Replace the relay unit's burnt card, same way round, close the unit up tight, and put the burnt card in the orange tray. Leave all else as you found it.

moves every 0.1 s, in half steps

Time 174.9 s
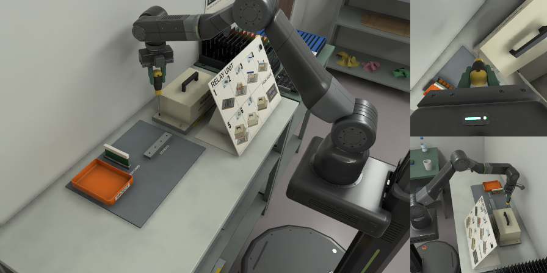C542 R469686525501600500596499529031e540593478

R504498499500606500500
R504496499501604502500
R504498499500604500500
R504498499500606500500
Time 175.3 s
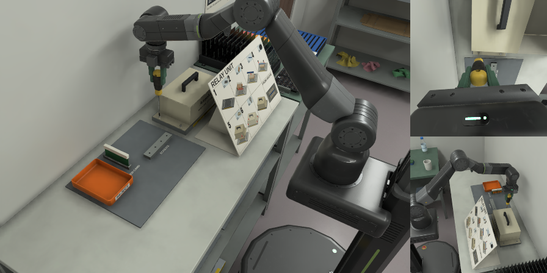C542 R469686525500600499588500453031e540593478

R504498499500606500500
R504496499502606499500
R504498499502598499500
R504502499500562500500
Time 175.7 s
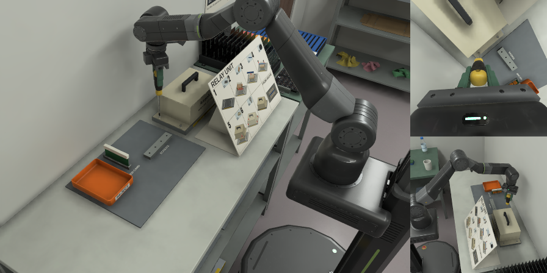C542 R469686525500600500534500406031e540593478

R502504499
R502504499
R502504499
R502502499500500500500
R502502499
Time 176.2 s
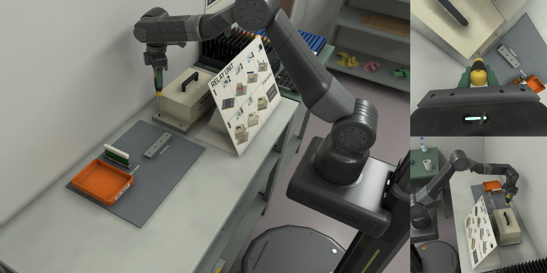C542 R469687525500600500530500405031e540593478

hold
hold
R502502499500456500500
R502502499500412500500
R502502499500394500500
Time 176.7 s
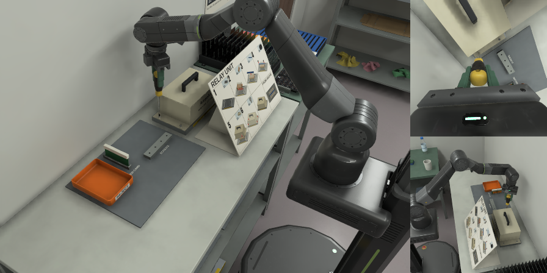C542 R469687525500600500558500419031e540593478

R500502500500392500500
R500502500498392501500
R500502500498392501500
R501502497500390500500
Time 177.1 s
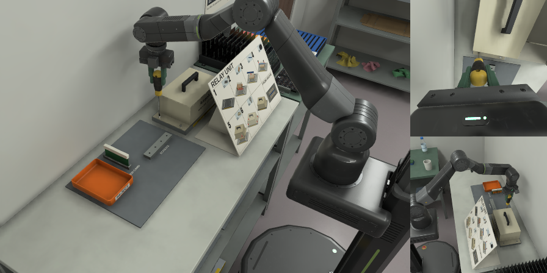C542 R469687525500600500597500474031e540593478

R501502497500390500500
R501502497500392500500
R501502497498392501500
R501502497500392500500
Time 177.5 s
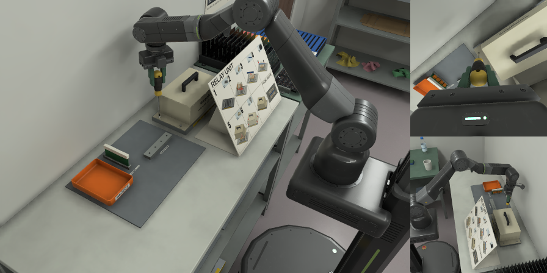C542 R468687525500600500580500560031e540593478

R501502497499392498500
R501502497499390498500
R503502497498390501500
R503502497498392501500
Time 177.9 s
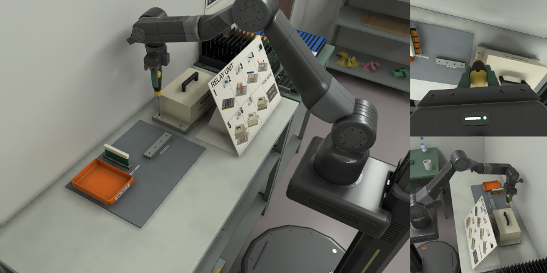C542 R468687525500600500513500599031e540593477

R503502497500392500500
R503502497500392500500
R504502499500392500500
R504502499500392500500
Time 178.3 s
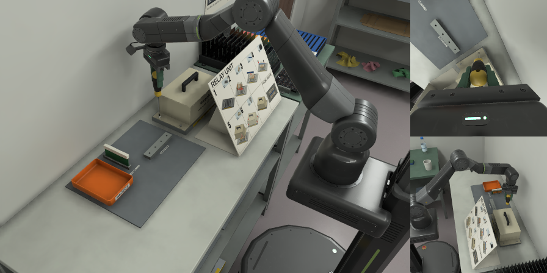C542 R468687524500600500439500579031e540593477

R504502499500390500500
R504502499500390500500
R504502500500392500500
R504502500500392500500
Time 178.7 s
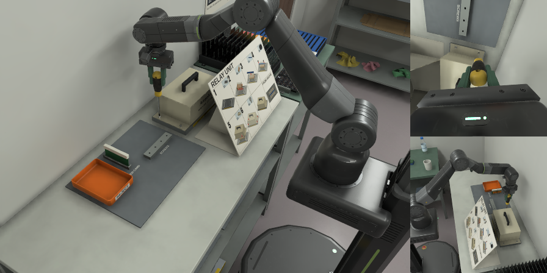C542 R469687524500600500402500521031e540593477

R504502500500400500500
R504496500500444500500
R504492499500496500500
R502490499500548500500
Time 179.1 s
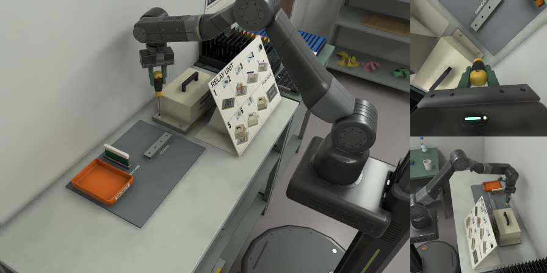C542 R469687524500600500405500468031e540592477

R502494499500586500500
R500498500500602500500
R500498500500604500500
R499498498500604500500
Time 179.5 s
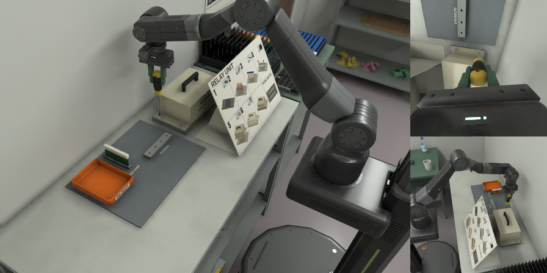C542 R469686524500600500404500530031e540592477

R500498500502606499500
R500498500502606499500
R502498499500606500500
R503498501500604500500
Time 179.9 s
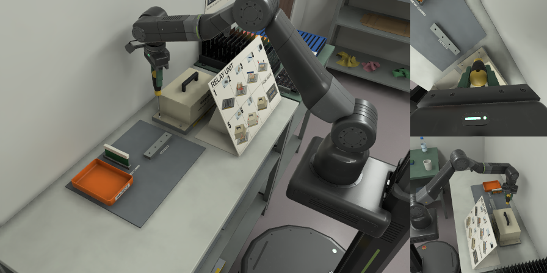C542 R468686524500600500462500593031e540593477

R503496501500604500500
R501498502500606500500
R501498502500606500500
R503498501500606500500
